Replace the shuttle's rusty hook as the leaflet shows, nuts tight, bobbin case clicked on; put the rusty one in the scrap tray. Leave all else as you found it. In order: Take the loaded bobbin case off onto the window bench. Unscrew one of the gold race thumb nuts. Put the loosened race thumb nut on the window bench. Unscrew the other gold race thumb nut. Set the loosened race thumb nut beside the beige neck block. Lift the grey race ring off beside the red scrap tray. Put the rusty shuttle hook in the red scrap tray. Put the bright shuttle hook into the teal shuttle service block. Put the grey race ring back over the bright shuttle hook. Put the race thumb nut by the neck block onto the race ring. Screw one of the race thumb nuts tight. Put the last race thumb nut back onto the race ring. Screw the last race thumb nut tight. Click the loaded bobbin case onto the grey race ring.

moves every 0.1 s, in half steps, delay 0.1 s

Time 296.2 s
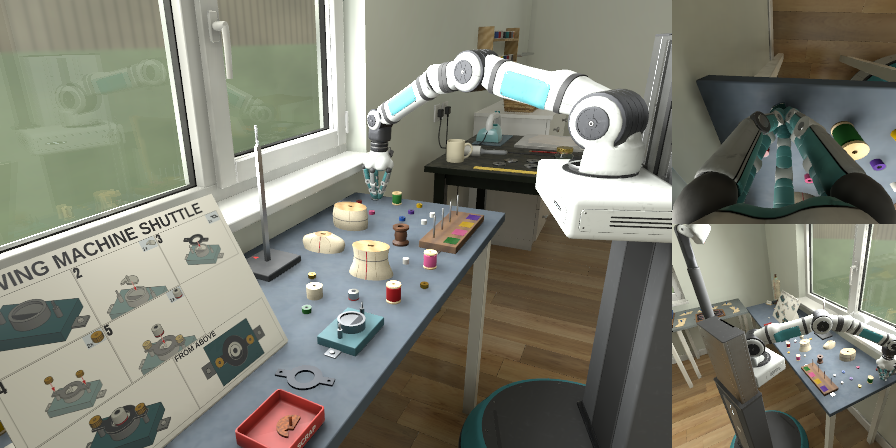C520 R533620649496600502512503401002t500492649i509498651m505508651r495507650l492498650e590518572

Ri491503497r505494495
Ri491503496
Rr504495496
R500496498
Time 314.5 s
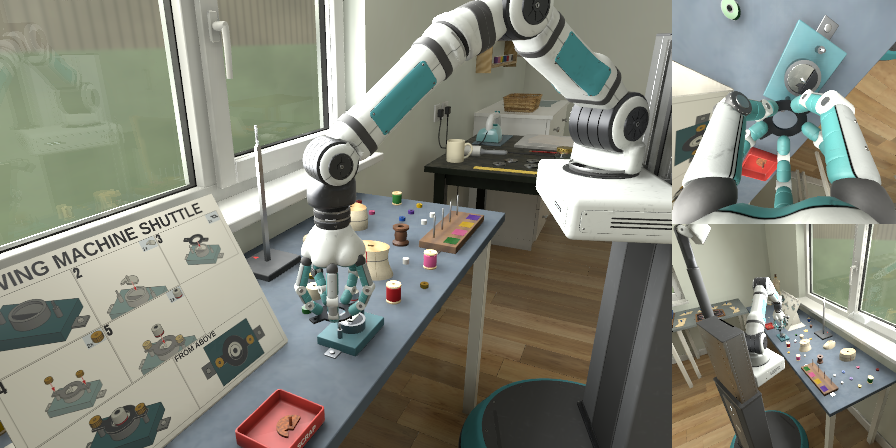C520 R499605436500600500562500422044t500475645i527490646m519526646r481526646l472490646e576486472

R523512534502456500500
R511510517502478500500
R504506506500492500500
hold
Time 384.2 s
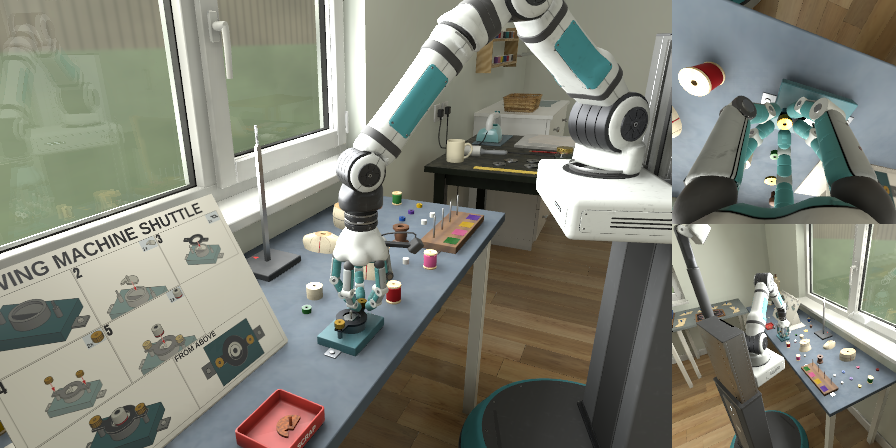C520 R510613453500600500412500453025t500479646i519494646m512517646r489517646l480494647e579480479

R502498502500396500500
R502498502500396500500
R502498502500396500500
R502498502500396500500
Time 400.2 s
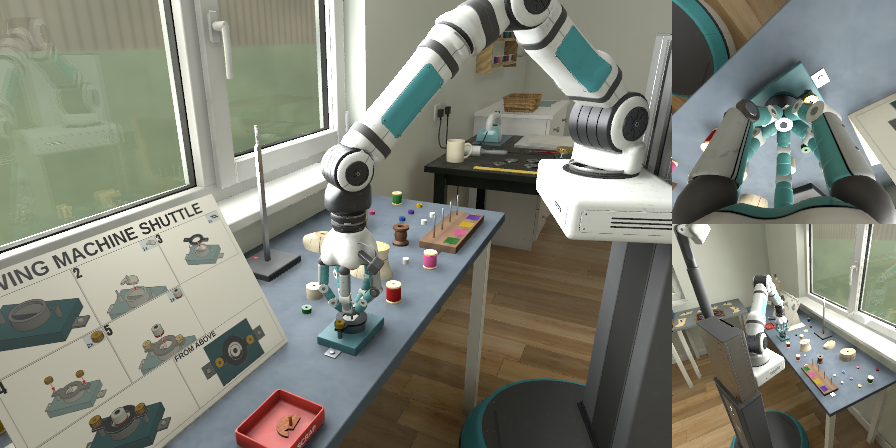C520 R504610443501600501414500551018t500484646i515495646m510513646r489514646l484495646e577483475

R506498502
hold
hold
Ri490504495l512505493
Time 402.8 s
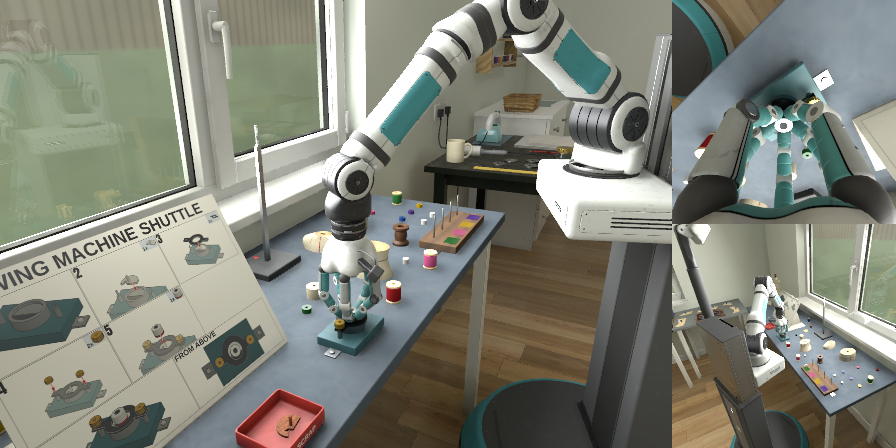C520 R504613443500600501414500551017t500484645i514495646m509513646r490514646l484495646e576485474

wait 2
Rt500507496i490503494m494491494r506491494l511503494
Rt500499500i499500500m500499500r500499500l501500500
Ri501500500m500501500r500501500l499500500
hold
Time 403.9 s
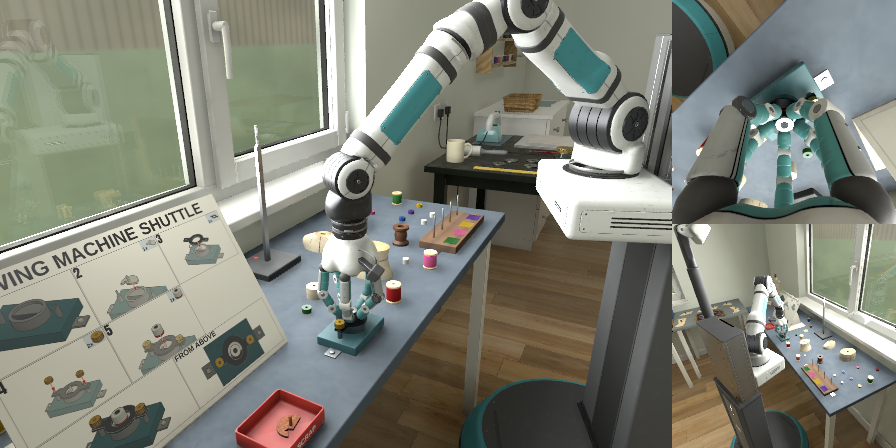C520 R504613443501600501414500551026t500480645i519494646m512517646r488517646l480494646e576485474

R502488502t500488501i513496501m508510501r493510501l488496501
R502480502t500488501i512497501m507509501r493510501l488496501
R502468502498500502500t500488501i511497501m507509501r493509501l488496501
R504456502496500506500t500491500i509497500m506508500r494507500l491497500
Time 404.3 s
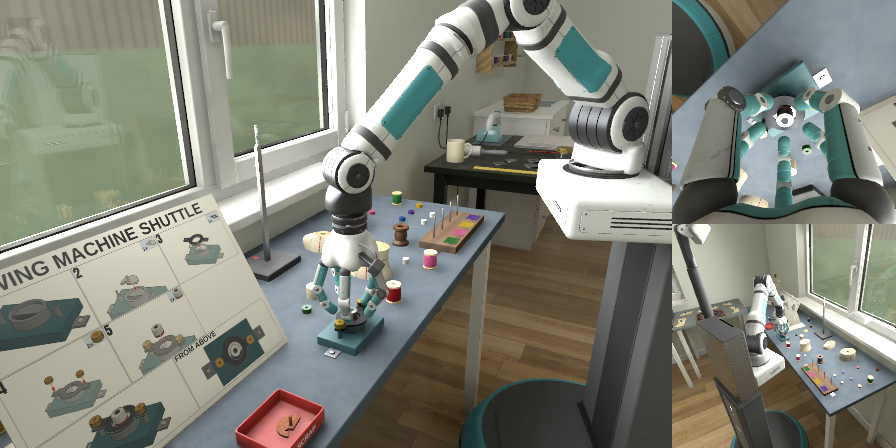C520 R504610443500600500414500551055t500464647i533489647m520528646r479529647l467489647e577483475

R508448503495500514500m504505500l494498500
R513444507492500523500
R515444507488500527500
R517446509486500531500
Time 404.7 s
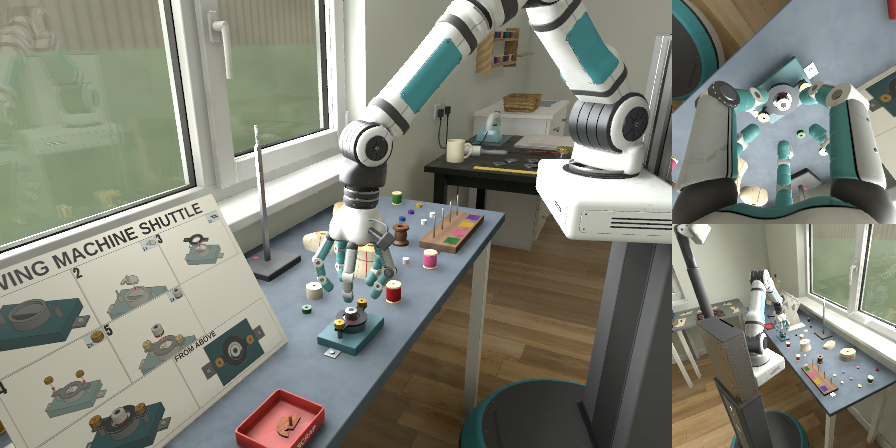C520 R506599444487599495414492551069t500457647i540487647m525535647r475534646l460487647e585474478

R517448509486500533500
R515450509486500531500
R513456507488500527500
R510468505491500521500
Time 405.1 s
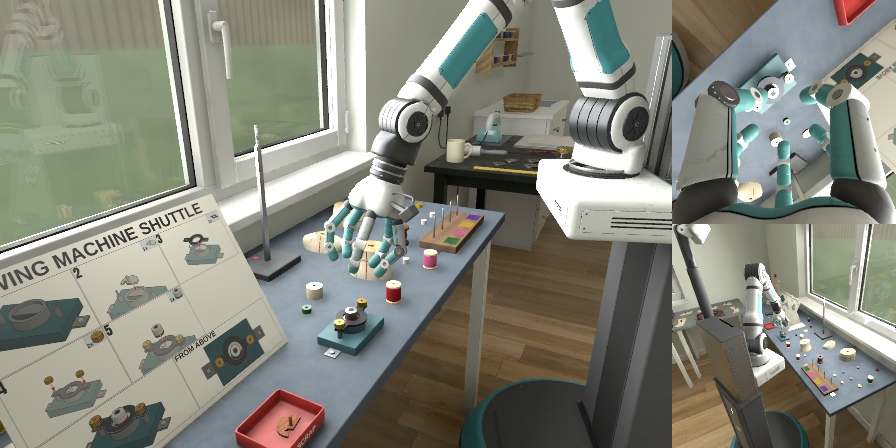C520 R508588445464592485418477553070t500457647i541487647m525535647r474534646l459487647e599463485

R508480503495500512500
hold
R502496502500500502500
hold
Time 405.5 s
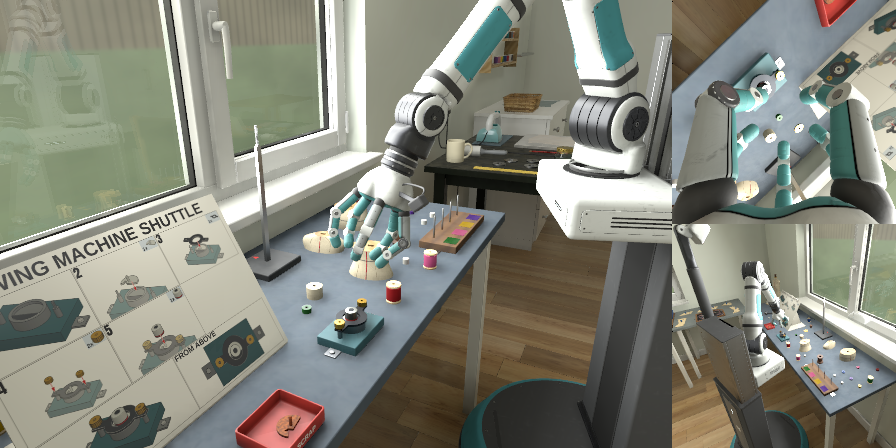C520 R509584446457589482420472553070t500457647i541487647m525535647r474534646l459487647e605460487

hold
hold
hold
hold
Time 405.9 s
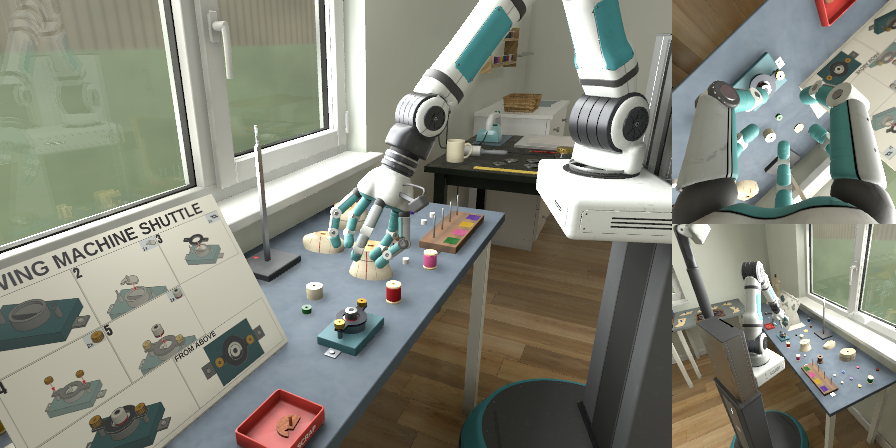C520 R509584446457588482420472553070t500457647i541487647m525535647r474534646l459487647e605460487

hold
hold
hold
hold
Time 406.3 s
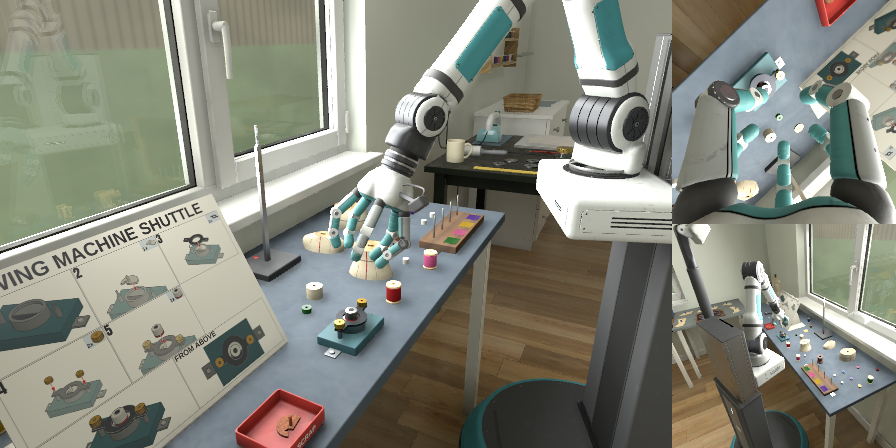C520 R509584446457588482420472553070t500457647i541487647m525535647r474534646l459487647e605460487

done
